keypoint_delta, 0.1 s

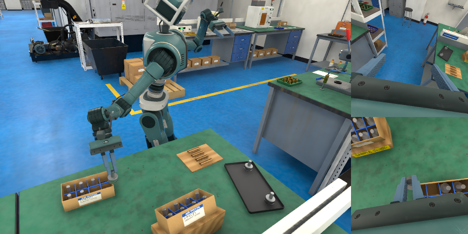R -210 588 597, 30 80 -53, -86 -2 -51, 13. L 339 239 1465, 62 48 -62, -72 4 -69, 110. Base. Camera 726, 2 51 86, 100 -4 0

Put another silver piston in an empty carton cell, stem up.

R455502497483500490504500505 L500500500 B500500500
